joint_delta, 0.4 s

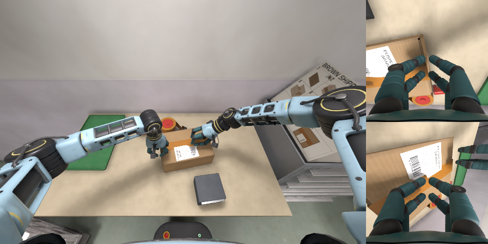R joints 95 27 -138 81 -8 31 80, 500 -57 148, -1 67 -74, 0 74 67, 4, tips 19 -10 130, 19 11 131, -19 10 131, -19 -10 131. L joints 58 35 -79 98 -117 86 153, 444 114 137, 0 0 -100, -1 100 0, 6, tips 19 11 132, 19 -11 131, -19 -11 131, -19 11 131. Torso joints 848. Base. Head 0 50. Camera 132 0 724, 65 0 -76, 0 -100 0

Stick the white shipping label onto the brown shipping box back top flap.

R475644556531353587496502t500498501i500500500m500501500r500500500 L501436492475485515581501t500500500i500500500m500500501r500500500 T499 B500500500
